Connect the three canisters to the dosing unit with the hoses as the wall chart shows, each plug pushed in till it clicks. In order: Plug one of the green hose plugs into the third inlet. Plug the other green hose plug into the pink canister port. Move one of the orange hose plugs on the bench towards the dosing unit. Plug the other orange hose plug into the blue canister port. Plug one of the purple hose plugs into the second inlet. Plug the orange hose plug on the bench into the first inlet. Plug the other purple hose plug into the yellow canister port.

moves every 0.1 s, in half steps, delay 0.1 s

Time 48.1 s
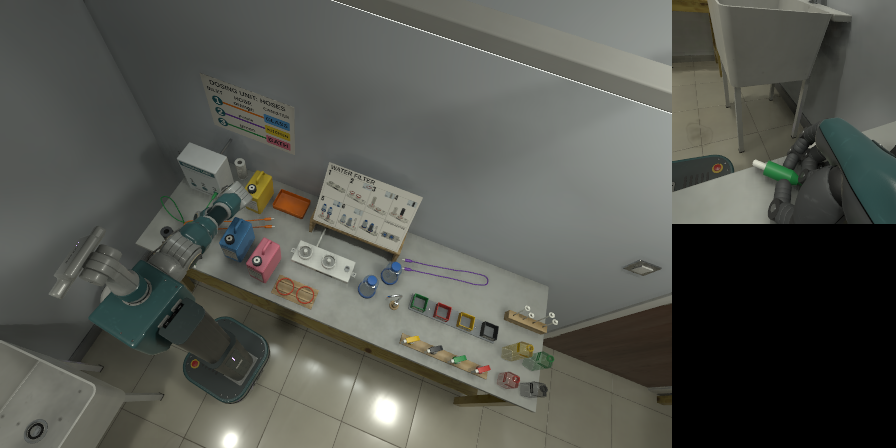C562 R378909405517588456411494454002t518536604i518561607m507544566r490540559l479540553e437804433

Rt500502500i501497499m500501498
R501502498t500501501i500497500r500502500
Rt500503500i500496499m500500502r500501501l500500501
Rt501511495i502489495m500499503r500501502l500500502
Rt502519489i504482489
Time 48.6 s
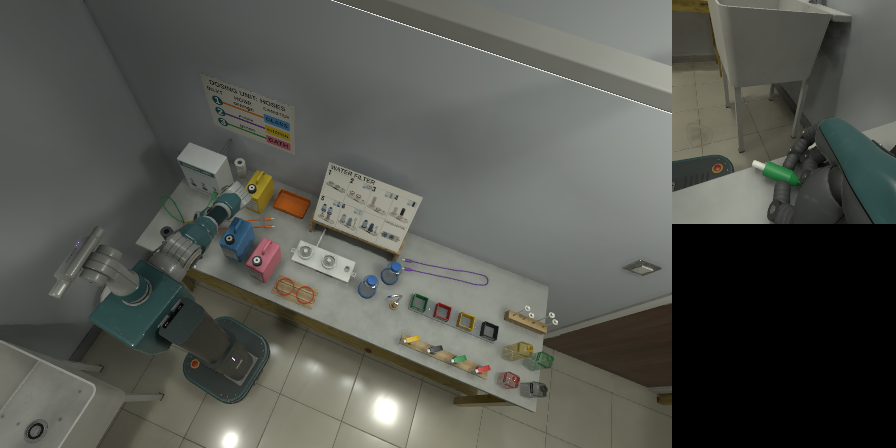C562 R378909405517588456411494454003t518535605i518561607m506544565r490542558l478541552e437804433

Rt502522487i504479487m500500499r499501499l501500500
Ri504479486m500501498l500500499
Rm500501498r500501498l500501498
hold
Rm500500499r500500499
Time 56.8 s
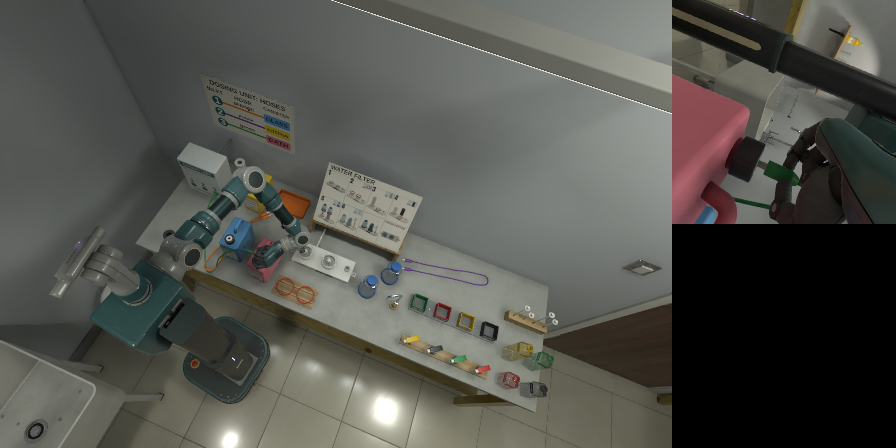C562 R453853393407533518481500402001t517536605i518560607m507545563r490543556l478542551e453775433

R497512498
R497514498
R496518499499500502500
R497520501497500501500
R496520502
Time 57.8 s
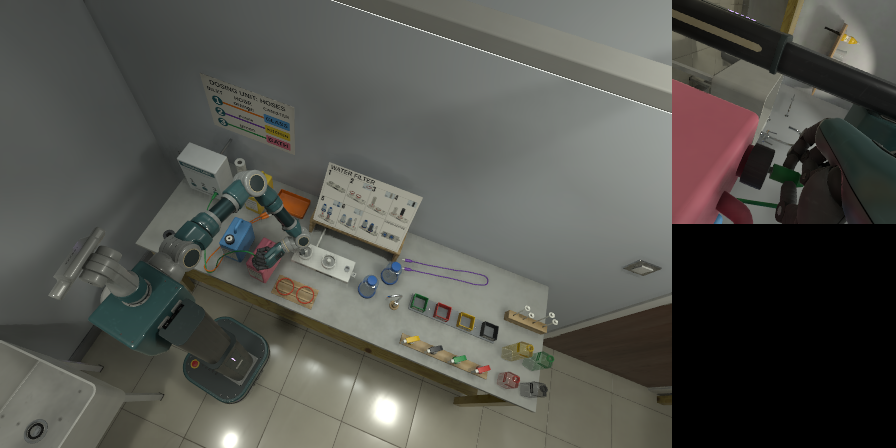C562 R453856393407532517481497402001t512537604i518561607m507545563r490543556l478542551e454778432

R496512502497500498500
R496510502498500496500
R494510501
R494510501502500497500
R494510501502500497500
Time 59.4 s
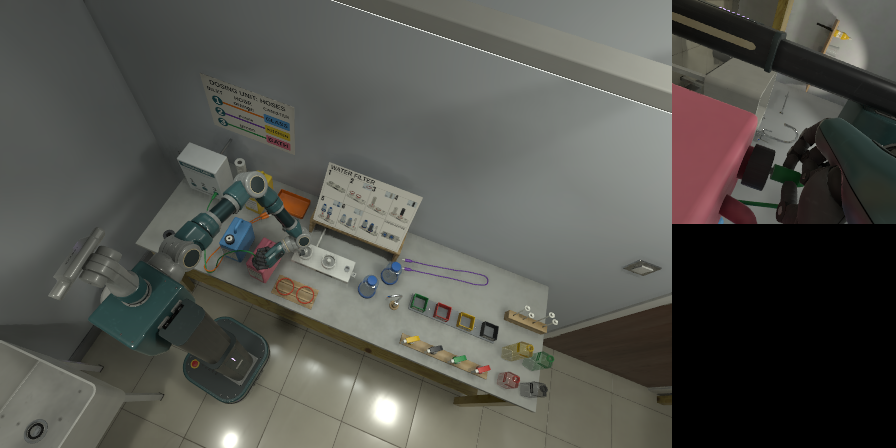C562 R453856393406531516480492402000t512537604i518561607m507545563r490543556l478542551e454780432

R497512501504500508500
hold
R497508501502500504500
hold
hold
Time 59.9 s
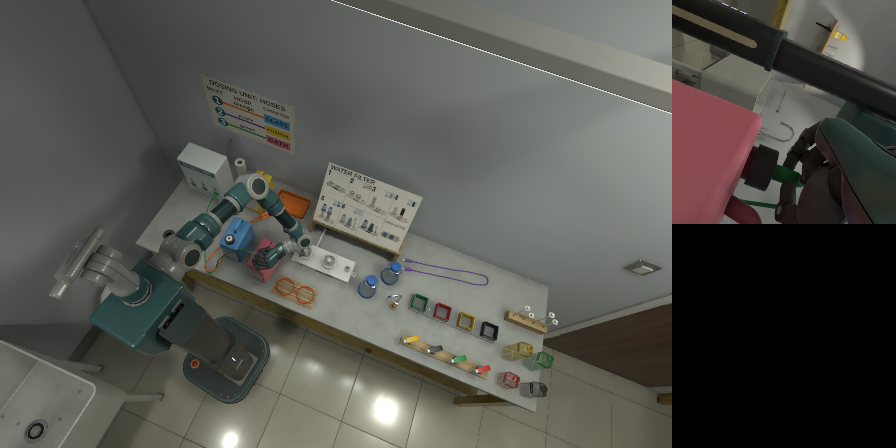C562 R454857393405527517481492402001t513537604i518560607m507545563r490543556l478542551e455782431

R497504501
R497500501
R497498501
R497498501
hold
R497498501
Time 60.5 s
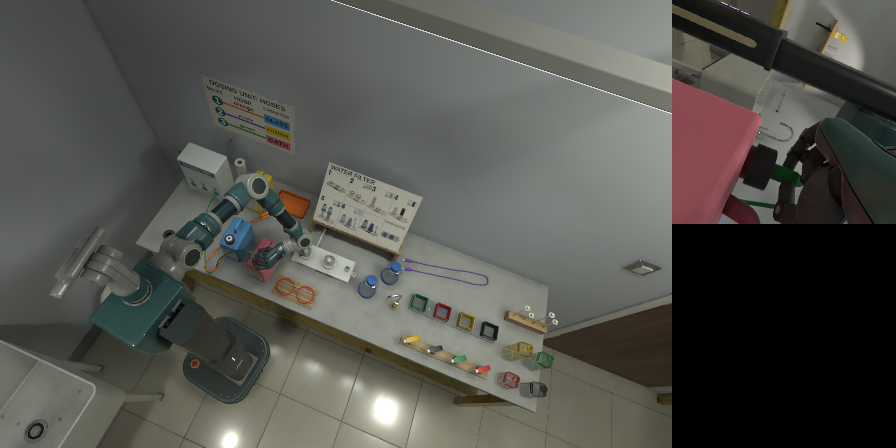C562 R454856393405527517481492402001t514537605i518560607m507545563r490543556l478542551e455781431

hold
hold
R496500499
Rt504516491i503483490
R497500498t501506497i501494497
Rt500499500i499500500
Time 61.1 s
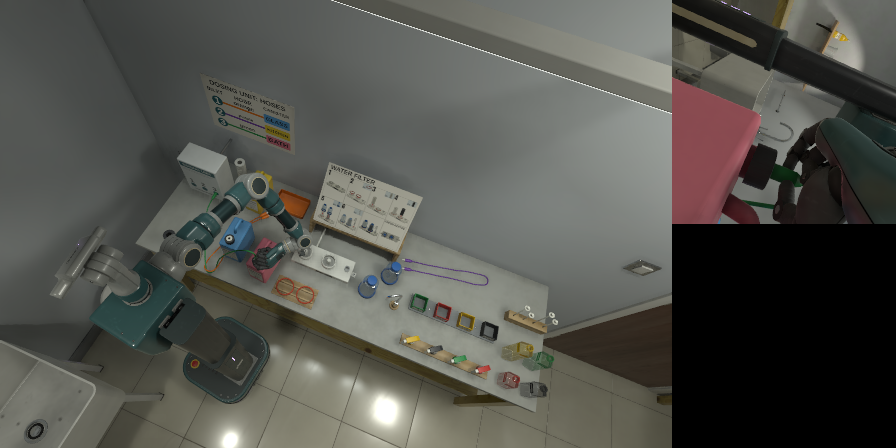C562 R453856393405527517481493402001t514537605i520560608m507545563r490543556l478542551e455781431

Rt500499500i499501500
Rt501498500i500501499
Rt501498500i500502499
Rt500494501i499505500m500500502r500499501l500499501
Rt502492502i499505500m500499505r500498504l500500503
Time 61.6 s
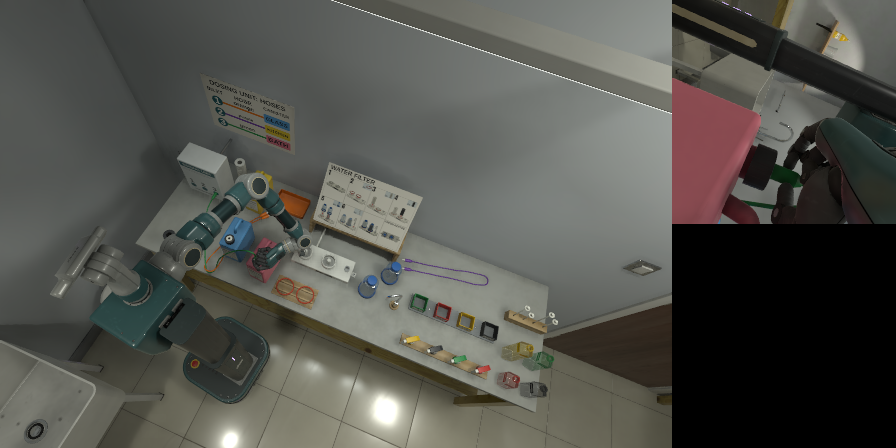C562 R453856393405527517481493402005t514533605i518564607m507545563r490543556l478542551e455781431

Rt502494501i499503500m500500506l500499504
Rm500500506r500497504l501497504
Rt501500500m500500505r500499505l501498504
Ri500499500m500499504l501499504
Rt501500500r500501503
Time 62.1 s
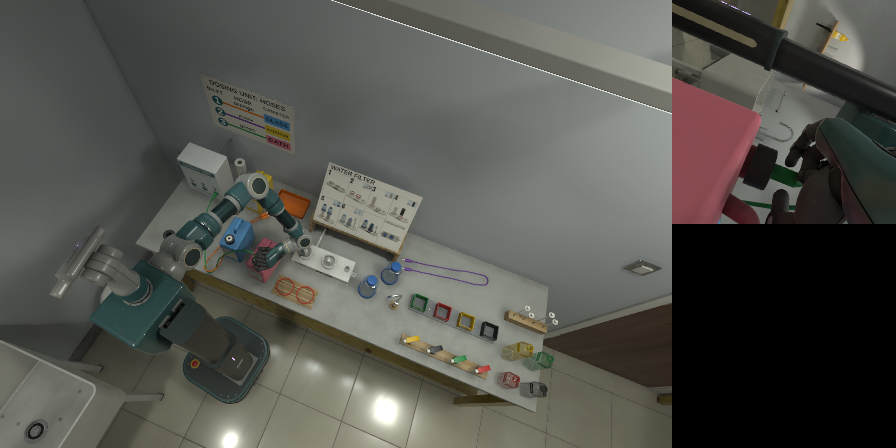C562 R453856393405527517481493402014t516527606i517568607m507544572r490539563l478539557e455781431

Rm500500502
Rr500500501l500500501
R498498499r500500501
R509490497
R525480495
R539468495504496498500
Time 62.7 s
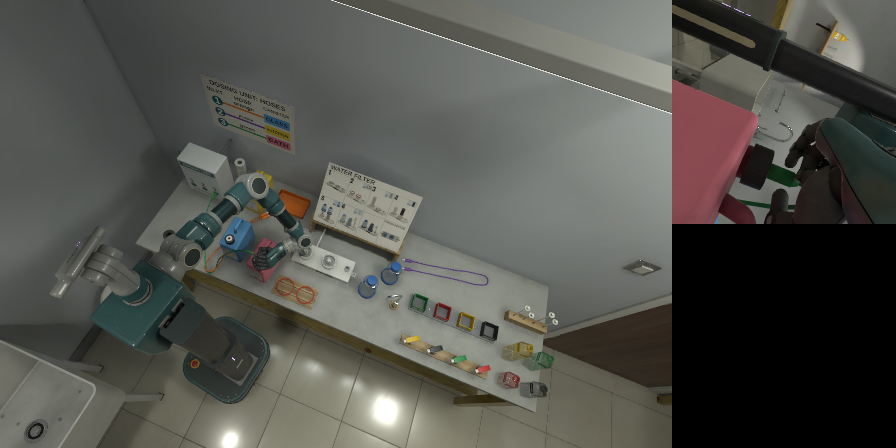C562 R455855393405527517481493402013t517527606i517567607m507544574r490540566l478539560e455781431

R545458501509490497500
R535452516519478489500
R520452532528470483500t500503500i500498500
R504450545530468477500t500505500i500496500
R494448553525474473500i500496500
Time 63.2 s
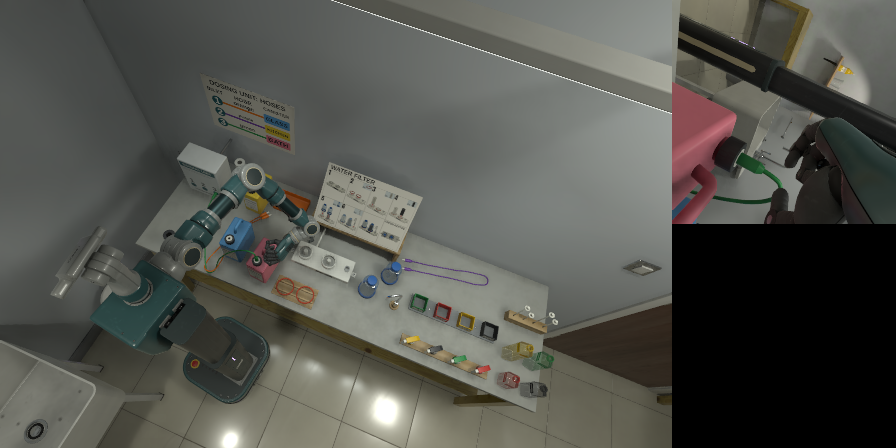C562 R464845397406534506497509400011t517528606i517566607m507544574r490540566l478539560e452771434

R488450552509490475500t500501499i500498499
R486456543494508480500t501508496i502492496m500500497r500500498l500500498
R487468530487516487500t500501501i500499501m499500500r500500501l501500500
R491476521487514494500t501505498i501494498m500500499r500500499l501500499
R493486510492510497500t500497502i499503502m500500502r500500501l500500501
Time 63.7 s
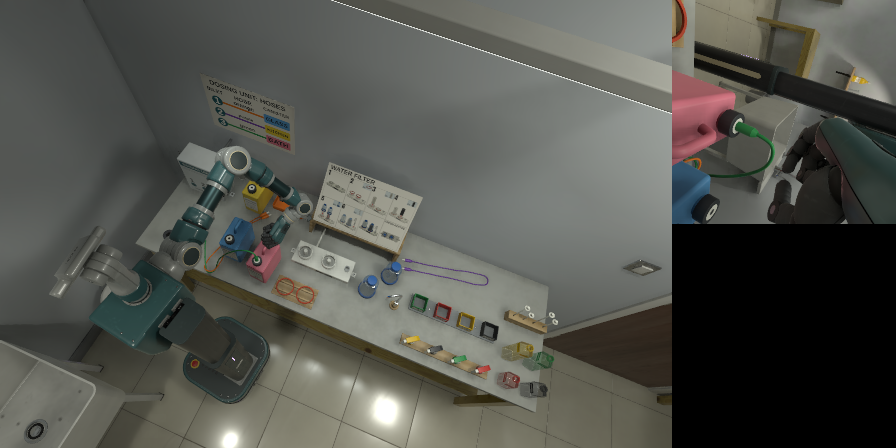C562 R462834408414550505500509400001t518535605i519559606m506544573r490540566l479539559e442750436

Rm500500501
hold
R499500497
hold
hold
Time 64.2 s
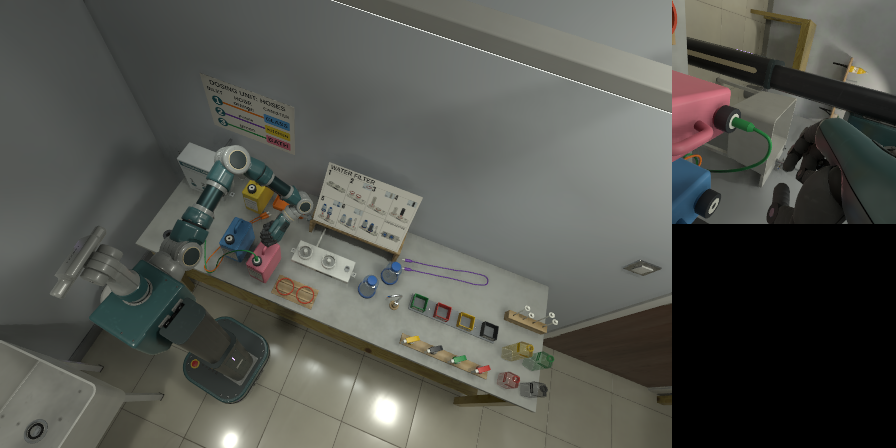C562 R461833409414551506498508400005t518532606i518562608m506544574r490540566l478539560e442750436

R496502499499498502500
R494506501496494502500e509502497
R492508504495492504500
R493512507493490503500e516502494
R491514511492488502500e517500492
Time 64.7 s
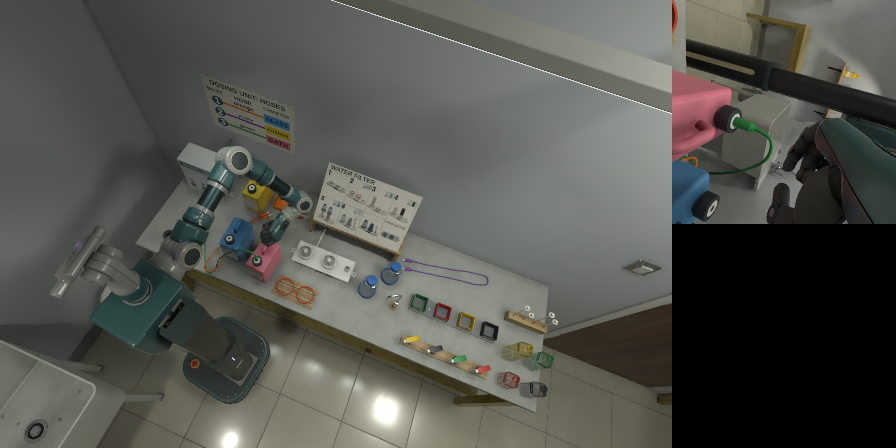C562 R461835410413549500503504400005t518532606i518562608m506544574r490540566l478539560e443750435

R490518515492486502500e520502492
R490520519494484501500e521500490
R492522523496482499500e524504489
R491524528495480497500e524506489
R491526535497478493500e527508489
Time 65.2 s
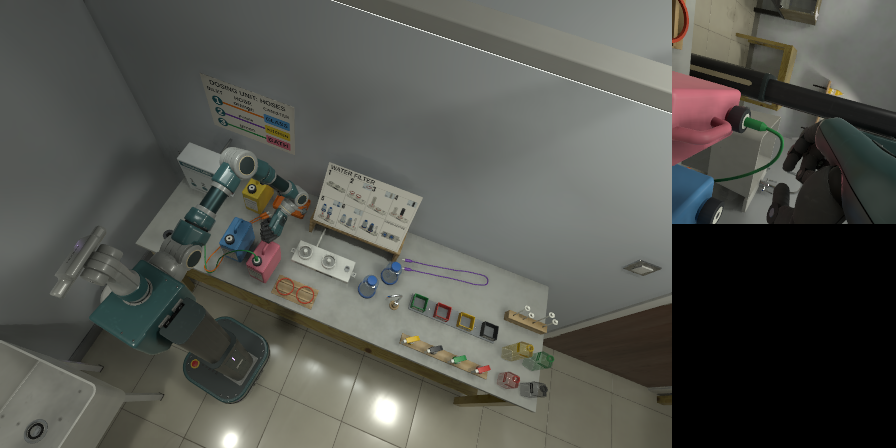C562 R459840414414548486516499401005t518532606i518562608m506544574r490540566l478539560e447749433

R491528542501478491500e527510489
R493530551505480489500e527514489
R494530556509480487500e525518490
R493528562513482484500e527518489
R492524567514486483500e523520491
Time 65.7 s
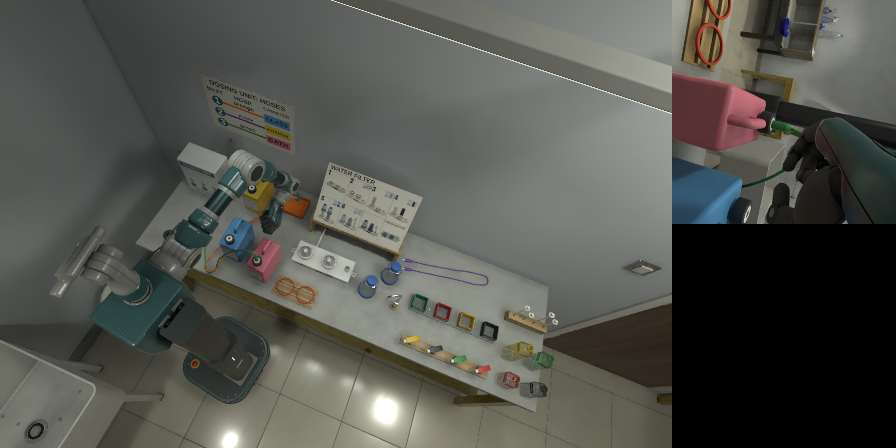C562 R458849428424558471535500406005t518532606i518562608m506544574r490540566l478539560e455751429

R493522572517490482500e523524491
R494520575520492480500e522524493
R495516576520496480500e517524492
R497510574520500480500e516526494
R496506572522502481500e515526495
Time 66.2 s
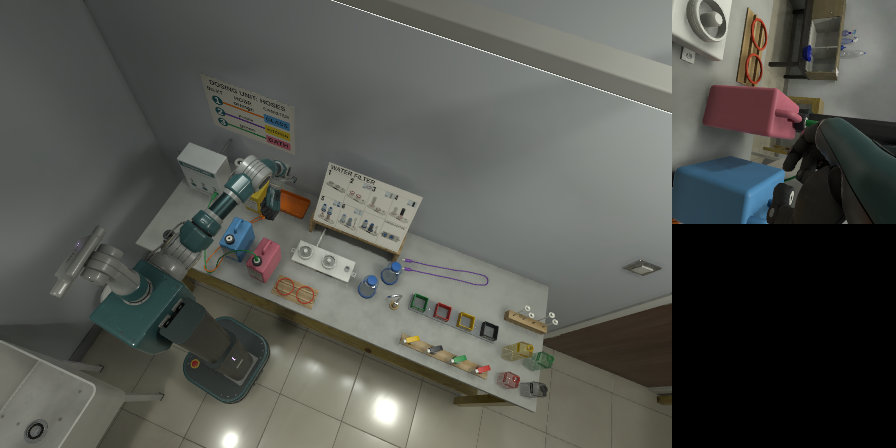C562 R458854448437574477541508409005t518532606i518562608m506544574r490540566l478539560e461756426

R497502567523504484500e508520498
R498500561520506484500e507524500
R498498554518508488500e506522499
R498496547517508489500e504520501
R499496538513506492500e499516502
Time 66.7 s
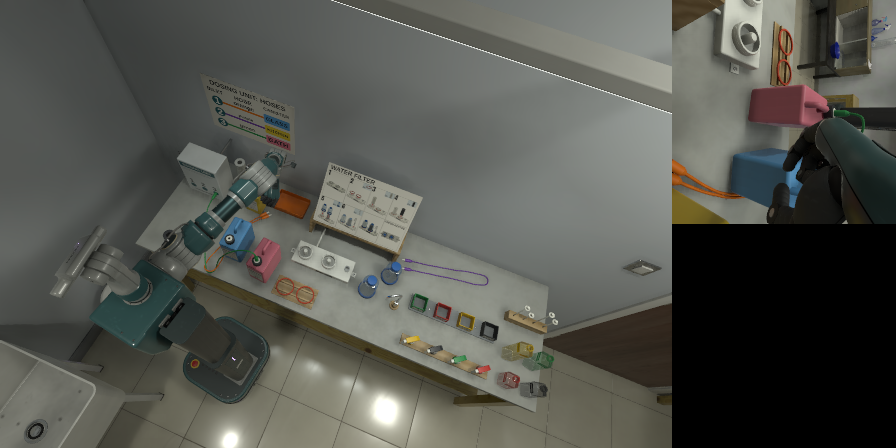C562 R459855463446584492539517409005t518532606i518562608m506544574r490540566l478539560e463759425

R499496528510506492500e501520506
R500496519506504494500
R499496509504502498500
hold
hold
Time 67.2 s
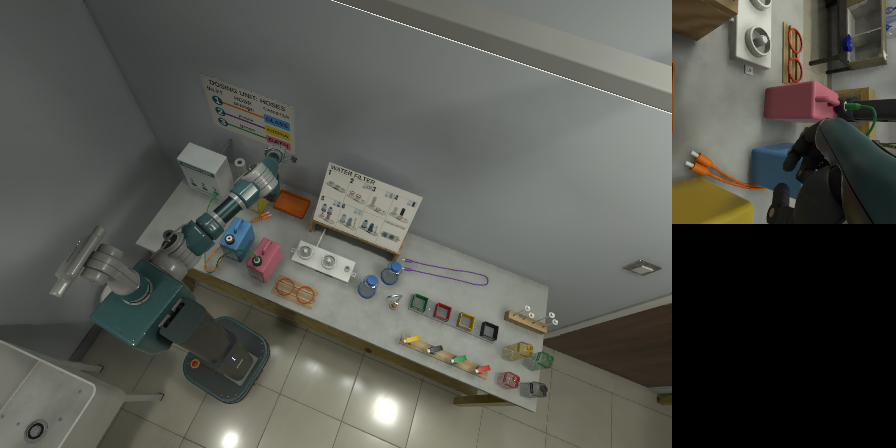C562 R459854470449586499536520409005t518532606i518562608m506544574r490540566l478539560e464761424

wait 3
R498498496
hold
hold
R498500496
R498508496e495516504
R498520496e495528504
R498532496e493540507
R498544496e490548508
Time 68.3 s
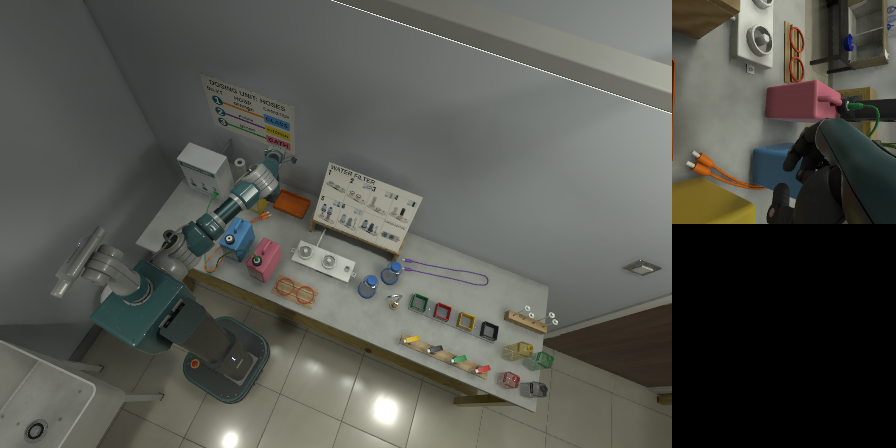C562 R459856469449586499536521409005t518532606i518562608m506544574r490540566l478539560e465763424

R497552498e489554509
R499544497e492550509
R499532497e494542506
R498532496e495542504
R498534496e493544507
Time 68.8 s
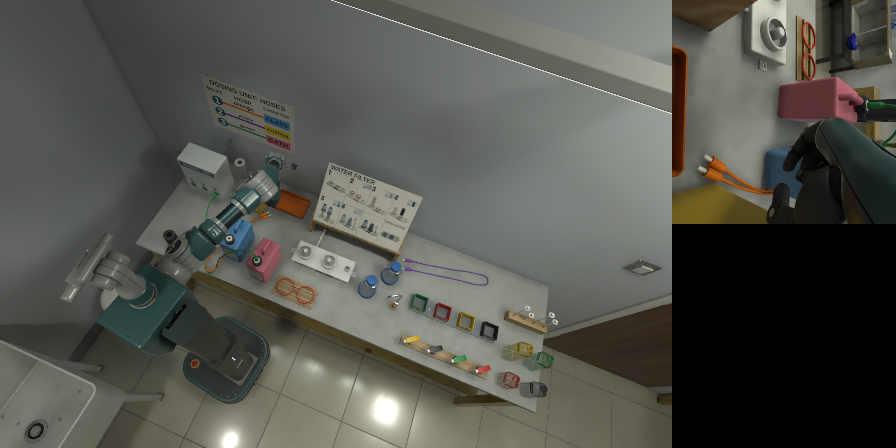C562 R459868470449586499536521409005t518532606i518562608m506544574r490540566l478539560e464773425

R497536498e492544504
R498542499e492550504
R499544497e494554506
R499544497e494552506
R498536496e494544506
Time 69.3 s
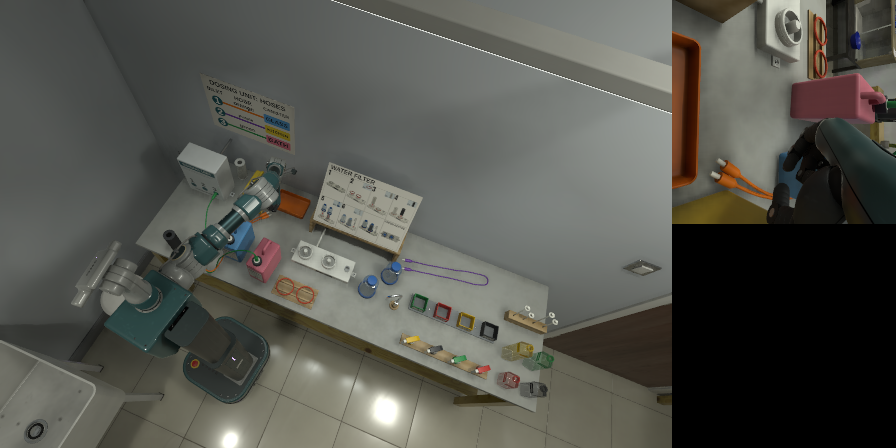C562 R459880469449586499536521409005t518532606i518562608m506544574r490540566l478539560e464786425

R497536498e493544503
R498542496e493548503
R499544497e494552506
R499536497e495544504
R497526498e496538502
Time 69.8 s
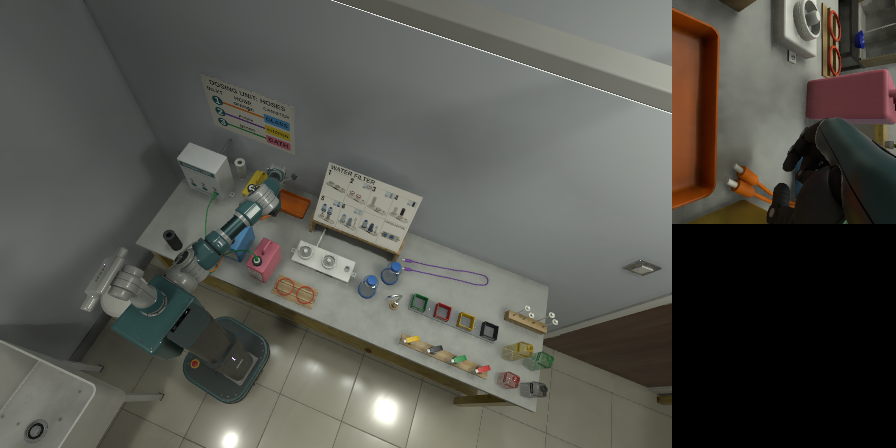C562 R459889469449586499536521409005t518532606i518562608m506544574r490540566l478539560e464795425

R498516496e498530499
hold
hold
hold
hold
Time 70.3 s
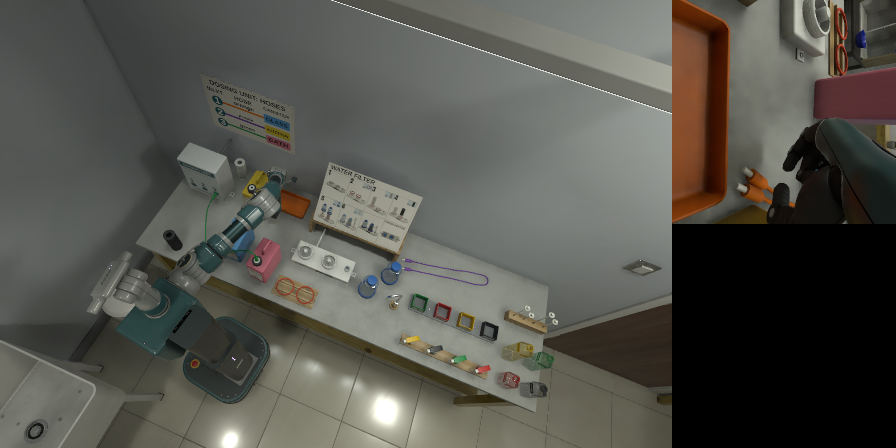C562 R459893469450586499536521409005t518532606i518562608m506544574r490540566l478539560e465800424

hold
R497512501498502499500
R499526502496502499500
R498540503494502498500
R498546503494502498500
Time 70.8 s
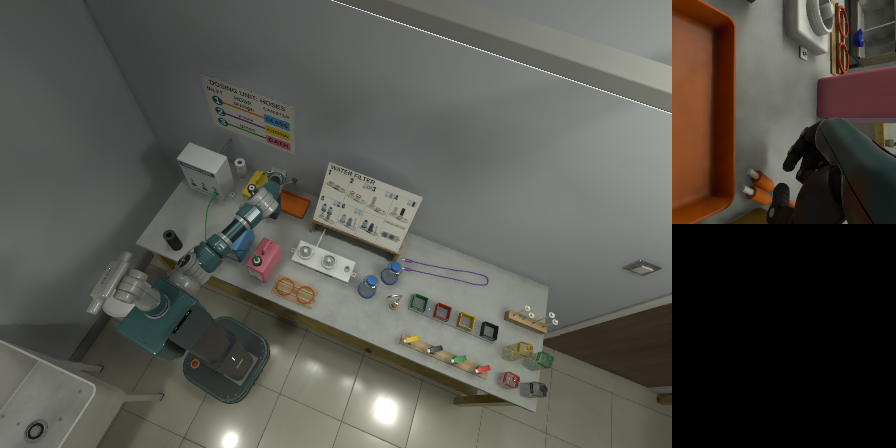C562 R459898470450586497535518408005t518532606i518562608m506544574r490540566l478539560e461804427

R499542502
R500534500
R499526497500500500500
R498520496
R498512492496506499500
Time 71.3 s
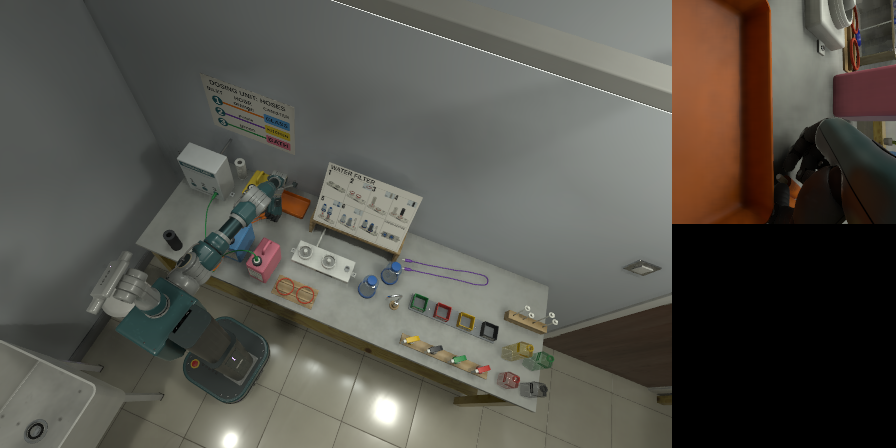C562 R459907471450586496535516408005t518532606i518562608m506544574r490540566l478539560e454810433

R500506486491510499500
R502504479489514498500
R501504477491514499500i499503502
R501504477493510500500t500499500i499504503
R500504481497504501500i499505504
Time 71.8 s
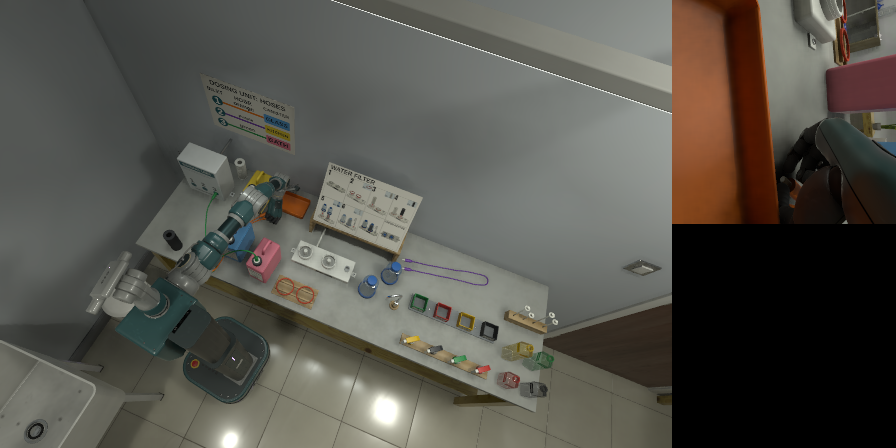C562 R460908467450586495525509404004t518532606i519559605m506544574r490540566l478539560e452812434

Ri499506504
Ri499507505
Ri498508505
Ri498509505
Ri498509506
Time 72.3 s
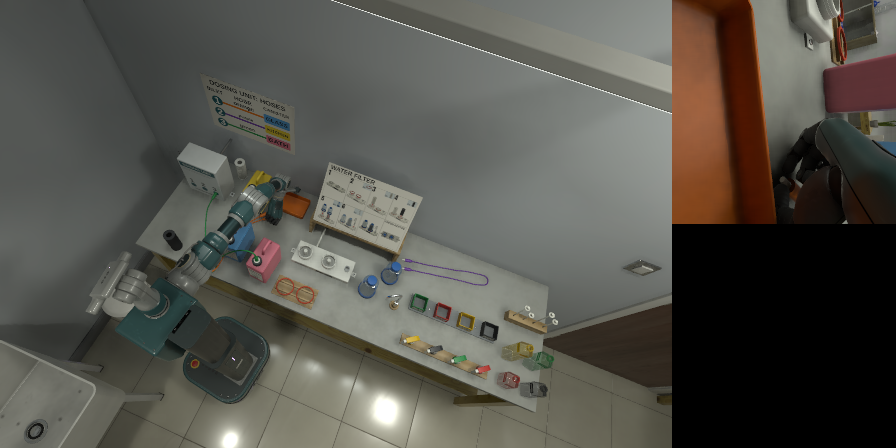C562 R461908467450586495525509404005t518531606i518559606m506544574r490540566l478539560e452812434

Ri498510506
R494502494
R493500496t500502500i499505504
R493500496t500505500i500497502
Ri501496500
Rt500504500i501495500
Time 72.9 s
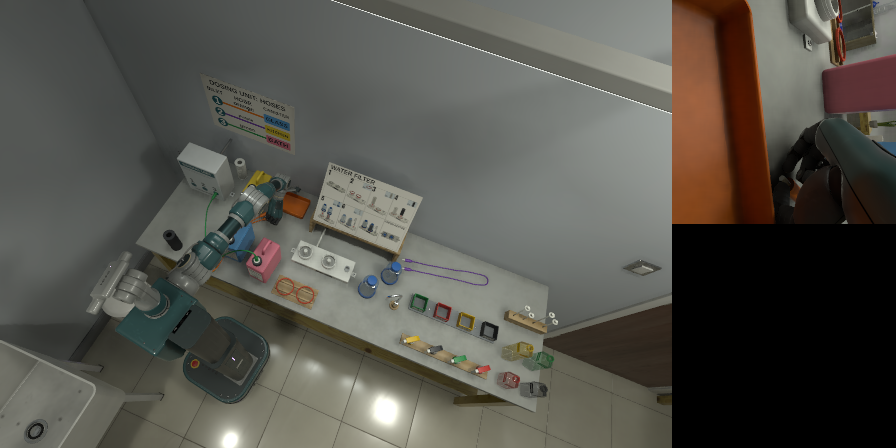C562 R461907467450586494525508404001t518535606i518559608m506544574r490540566l478539560e453812433

Ri501495500
Ri500495500
Rt500497500i500499500
Rt501502498i501497498m500500499r500500499l501500499
Rt501507495i501494496m500500497r500500497l501500497
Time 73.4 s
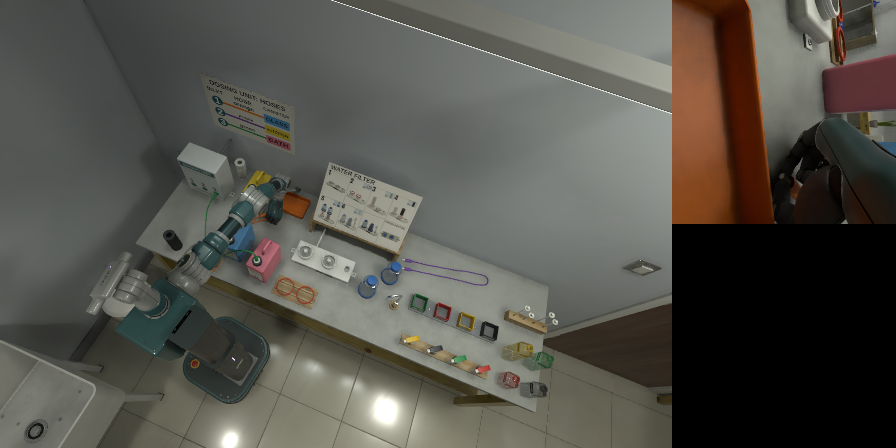C562 R460907467450586495525509404000t518535606i519555607m506544574r490540566l479539559e452812433

Rt501509494i502491495
Rt501508496m500500497r500500497l501500497
Rt501508497i501491496m500500497r500500497
Rm500500497r500500497l500500498
Rm500500497r500500497l500500498
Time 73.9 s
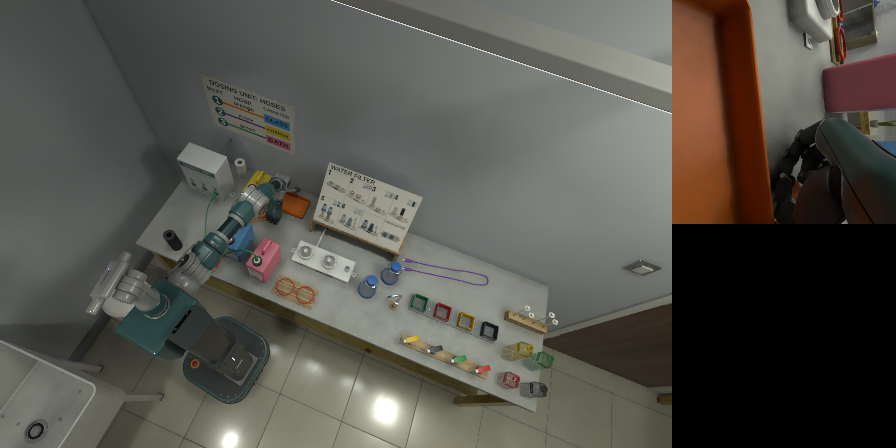C562 R460908467450586495525509404000t518537605i519554607m506544569r490540561l479539555e452812433

Rm500500497r500500497l500500498
hold
R497496491504494501500m500500497r500501498l500501498
R499492483510488499500
R501486472517478497500t501507497m500501498e536446474
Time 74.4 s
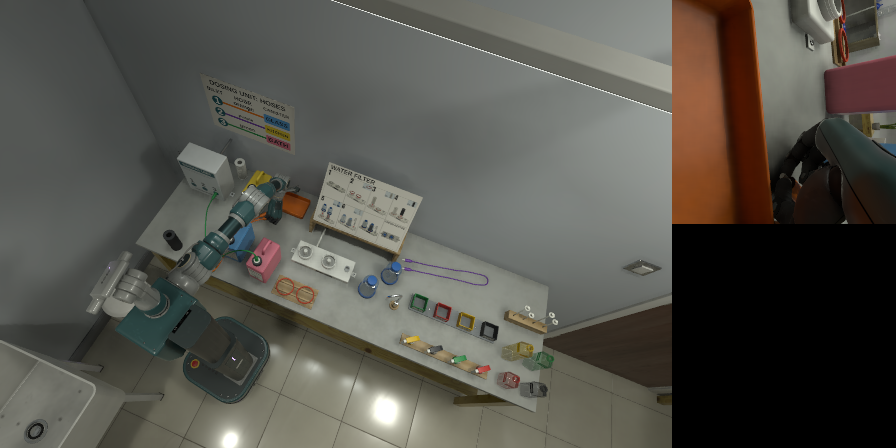C562 R460907466450586495528511405000t518537605i519554607m506544565r490540558l479540552e453811433

R503480466524470497500t501504499i501495497m500501498r499501499l500501499e544430462
R502474461530466494500t501502500i501496498e547422454
R499474461535464490500t500504498i501495497r500501499l500501499
R490474467537464488500t500506497i501494496r500502499
R477474473538464489500t500507496i501493495
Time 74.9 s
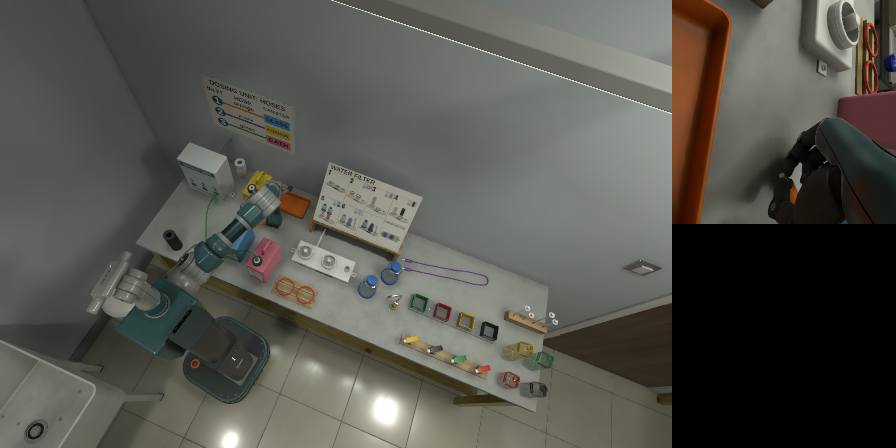C562 R461902458457590506557532424000t519536606i519554607m506545562r490542556l478541551e467788419

R461476484535464490500t500507497i501494496
R446476495532464492500
R433482507524466497500
R428486515517468499500t499503499i501497498
R425490520513468499500
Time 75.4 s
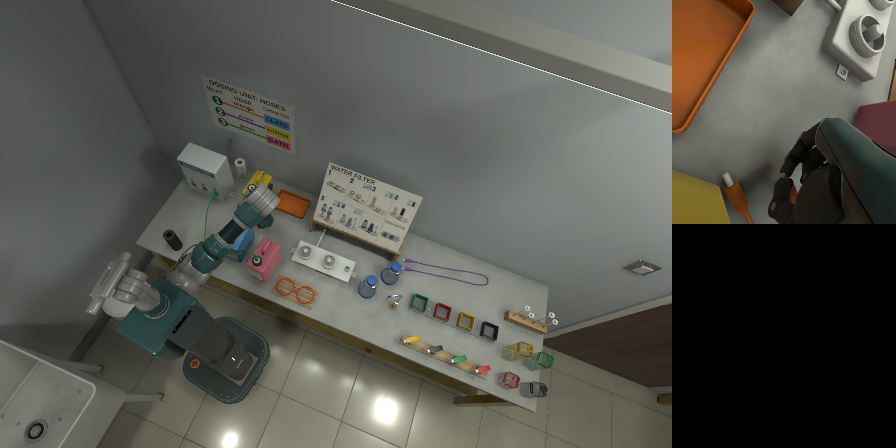C562 R447897458458590515578544455000t519537606i519554607m506545562r490543556l478541551e465777415

R422492523507470497500e486516522
R421496525506474494500e484526528
R421502525505476492500
R422506523506480487500t500504498i501495497
R422510520509484482500
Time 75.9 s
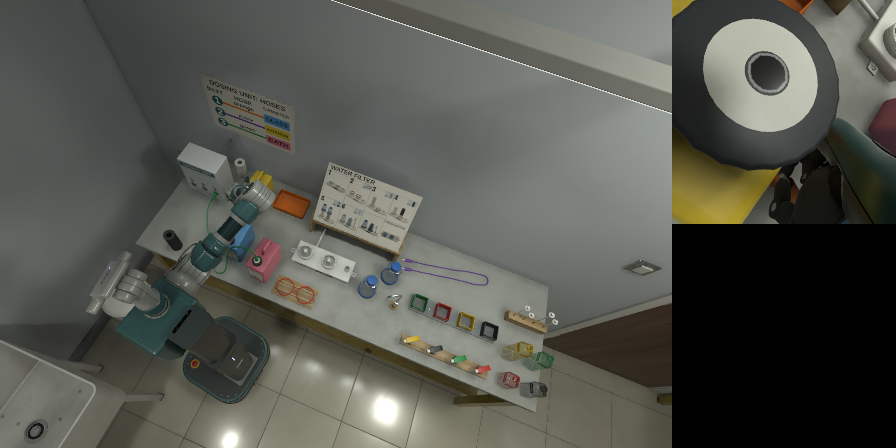C562 R428896465461591511589540477000t518536606i520554607m506545562r490543556l478541551e460782422

R424516517514488476500
R426522514519494472500
R440522511521498471500
R452520507520502473500t501506497i500494497
R470514502516504479500t501507497i500493497
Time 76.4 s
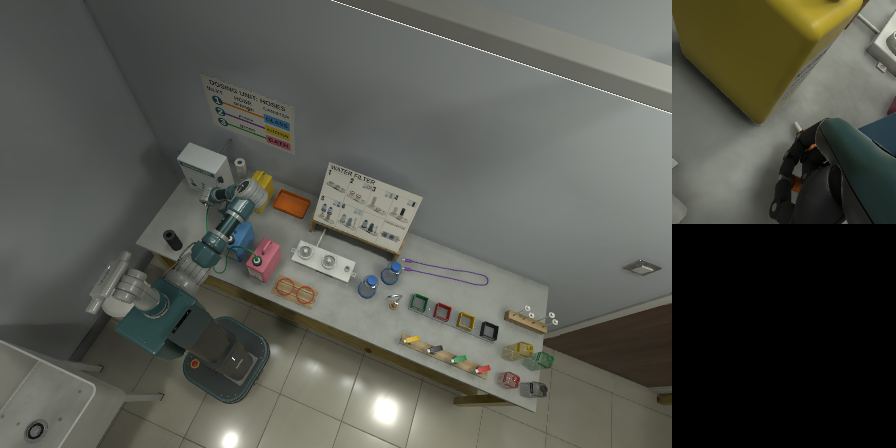C562 R412901470483596523597521486000t517537606i519553607m506545562r490543556l478541551e451800433

R481508500510502488500t501508496i501493496
R492502497506500494500t501505498i501495498
Rt502504498i501496498
R499500497
Rt501504498
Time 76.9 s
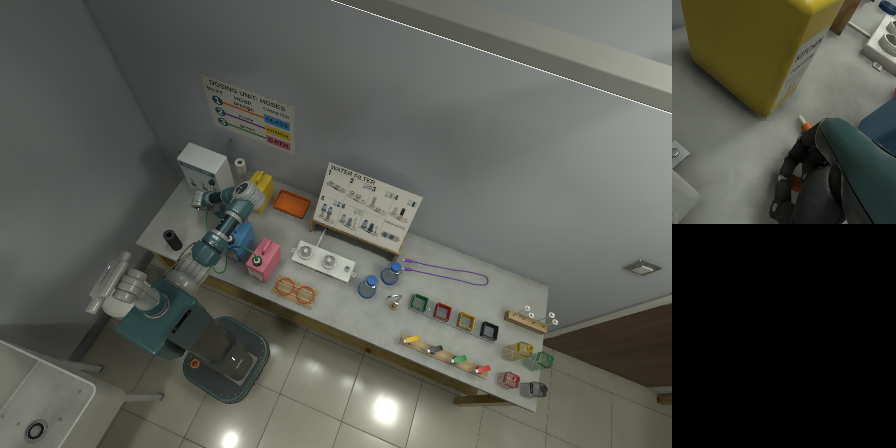C562 R410903470489595528598515486000t518536606i519553607m506545562r490543556l478541551e449805435

hold
hold
R501498498
R504500498
hold
hold
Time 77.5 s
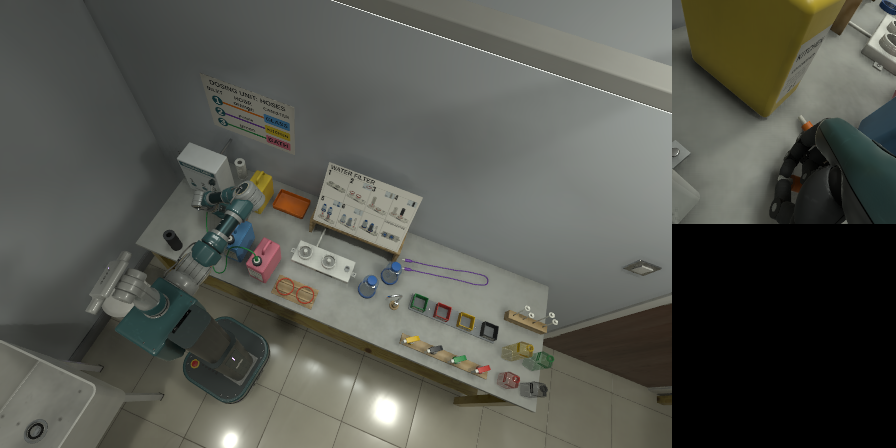C562 R410903470489595528598516486000t517536606i519553607m506545562r490543556l478541551e449805435

hold
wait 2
R497484493
R494468487
R487446477501500503500
R480434468501500510500
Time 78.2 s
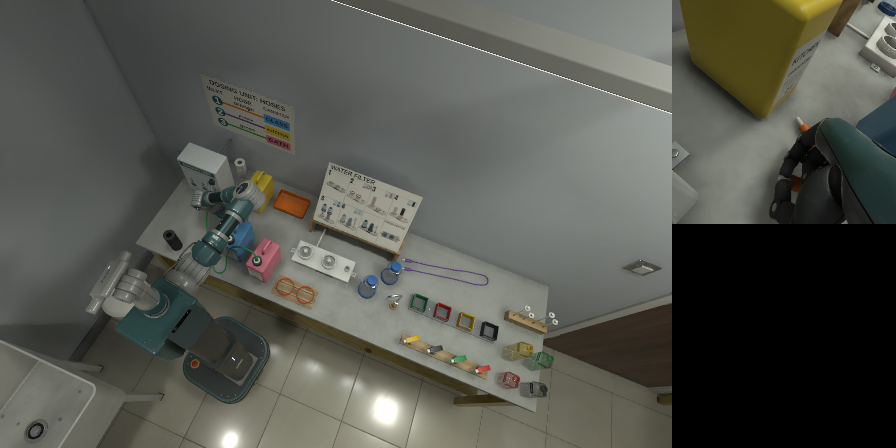C562 R409899469489595528598516486000t517536606i519553607m506545562r490543556l478541551e451802434

R473428465501498524500t502505498
R464430464502496537500t502506497i501495496e540432461
R459440468503496547500t502507497i501494496
R458454473503496550500t501508496i501493495
R459468478504494553500t501509496i501492495
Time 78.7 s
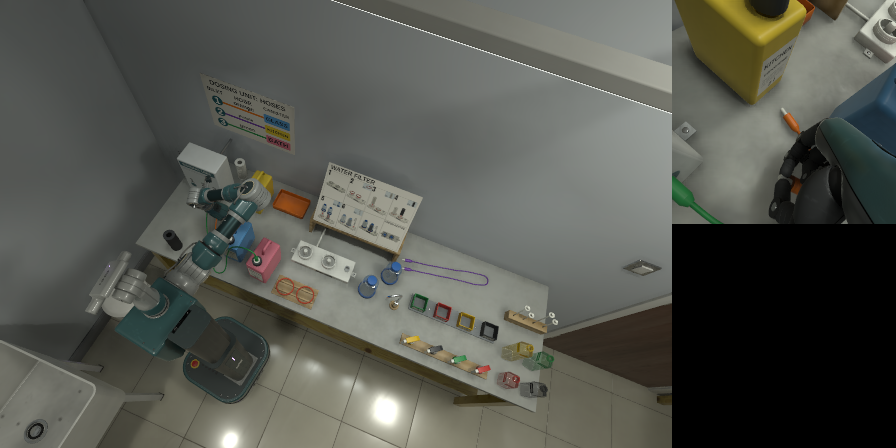C562 R399882461462588529590543489000t518537606i519553607m506545562r490543556l478541551e460786424

R458476484508492553500t502510495i502491494
R456482490510490554500
R452488493512488551500
R445496497517486547500
R432502501521482538500
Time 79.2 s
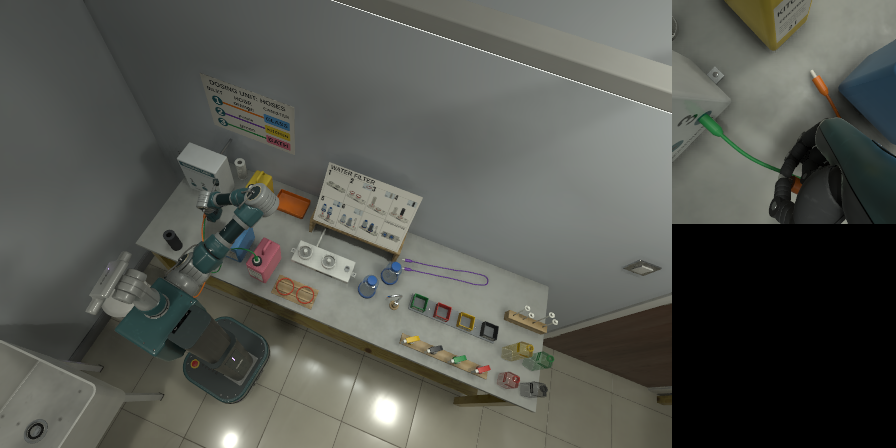C562 R386876458425559531562578501000t518537606i519553607m506545562r490543556l478541551e467782416

R423510507522478514500
R422516516522474488500
R429520520521474468500
R442524519517478456500
R452526519510482452500
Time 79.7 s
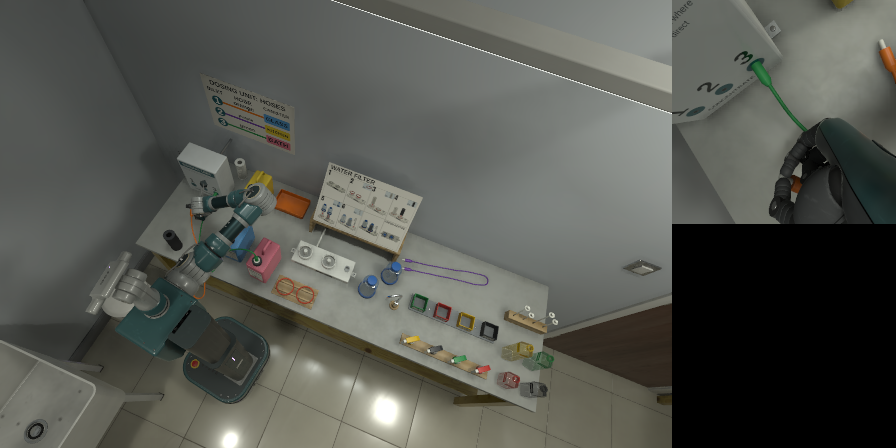C562 R370879462419554525559577526000t518538606i519553607m506545562r490543556l478541551e461793426

R456530519507482449500
R461542520505482448500
R462552518504484450500
R468562515504488454500
R475568512502490461500
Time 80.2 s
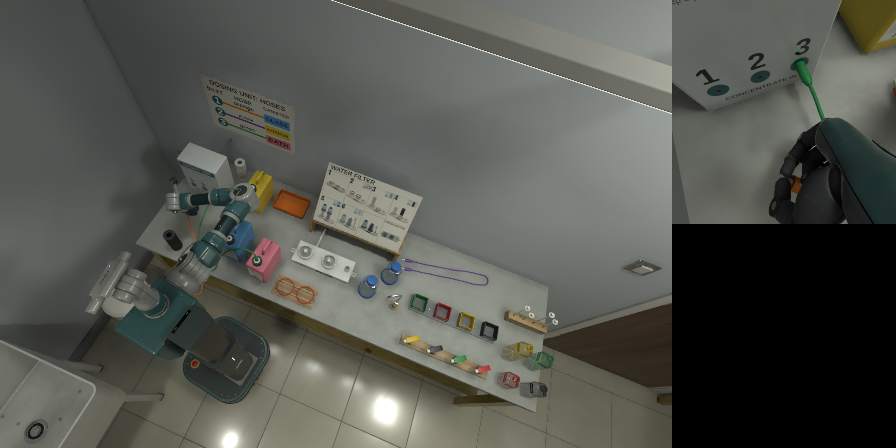C562 R360890467446583517580544541000t518538606i519553607m506545562r490543556l478541551e442816438

R485564509501492472500
R492552504502494482500t501507497i502492495
R498538499501498491500t500504499i501495497
R499528497t500502499i500497498
Rt500501499i498499499
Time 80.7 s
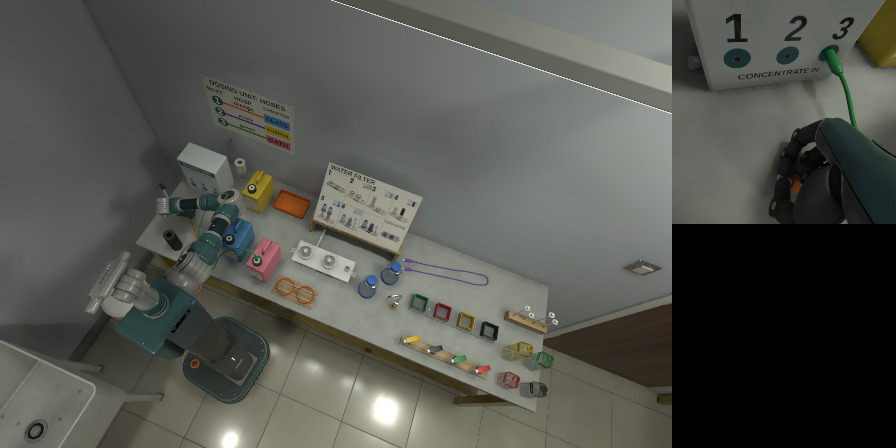C562 R356905469466593514585524546000t518537606i521553607m506545562r490543556l478541551e428830440

R499504497t501500499i499500500
Rt501500499i500501500
Rt500499500i500502500
R501498498t500498500i500503500
Rt500494501i499507500m500499503r500499502l500499501
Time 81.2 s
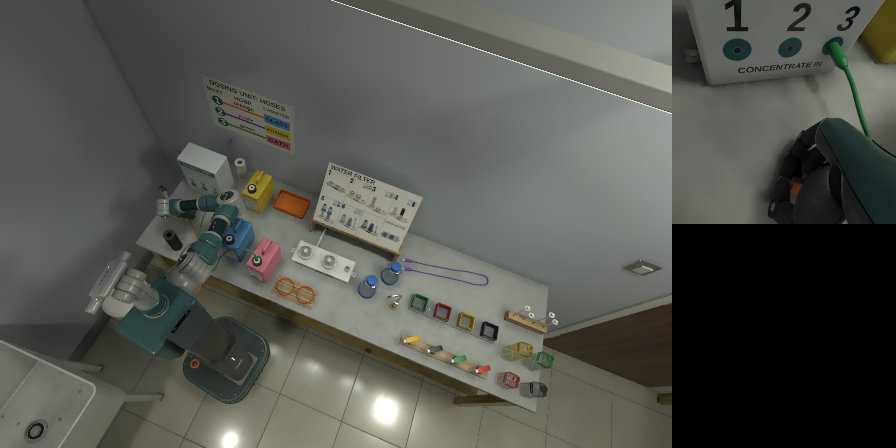C562 R356907469466593514585524546000t519536606i519555607m506545562r490543556l478541551e428831440

Rt499490501i498511500m500499507r500497503l501498505
Rt499493501m500498507r500498506l500499504
Rt499497500m500500506r500499504l500499503
Rm500500505l500500503
Rr500500502
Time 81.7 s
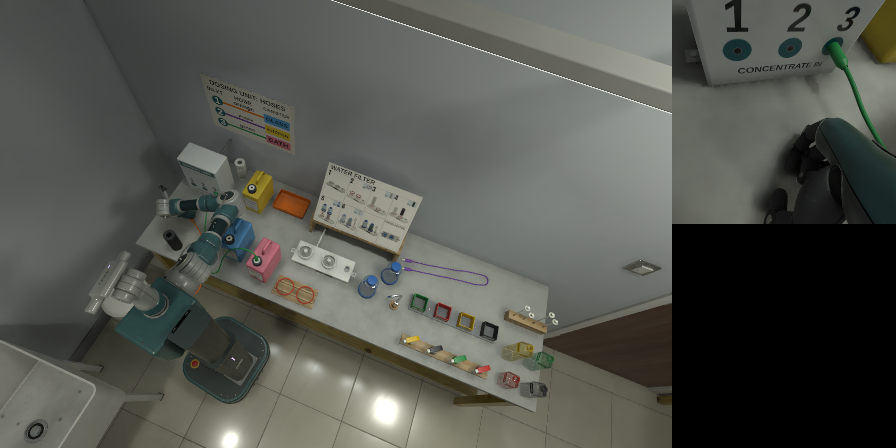C562 R356907469466593514585524546013t518527607i517566607m506543571r490540562l478539555e428831440

Rr500500502l500501503
Rr500500502l501500502
Rm500501501r500500502
R501496498r500500502
R501482498l500499501
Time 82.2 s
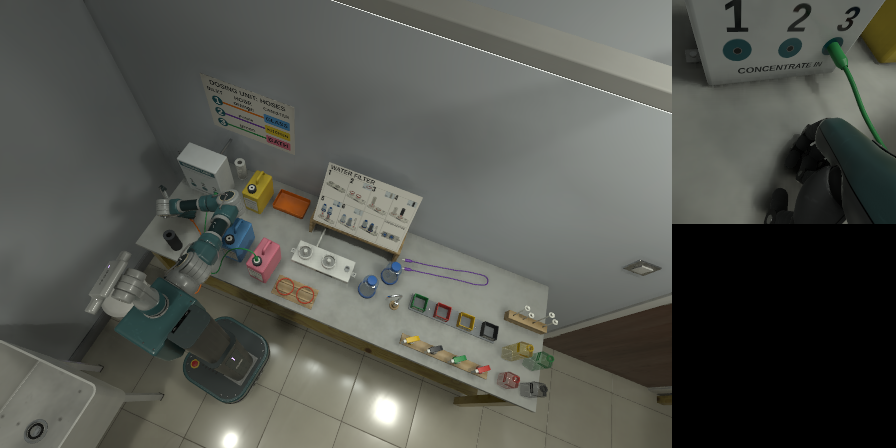C562 R356907469466593514585524546013t517527607i517567607m506543574r490540564l479540559e428831440

R501462498r500500501
R505434496
R516414494502502501500
R545408489503508507500
R572418485502518511500
